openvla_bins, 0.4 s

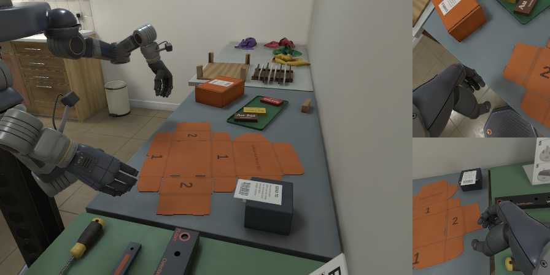R -197 80 681, 24 30 92, 86 36 -35, 34, tips 15 22 124, 21 72 125, 4 71 125, -12 72 122, -27 75 109. L -186 -185 1185, -13 99 10, -54 1 -84, 34, tips 15 -23 124, 21 -72 125, 4 -72 125, -12 -72 122, -27 -74 109. Base. Camera 539, -1 -88 -48

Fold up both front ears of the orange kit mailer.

136 129 147 147 128 185 93 128 128 128 128 128 128 128 128 128 128 128 128 128 128 128 137 149 108 118 94 122 92 128 128 128 128 128 128 128 128 128 128 128 128 128 128 128 128 128 128
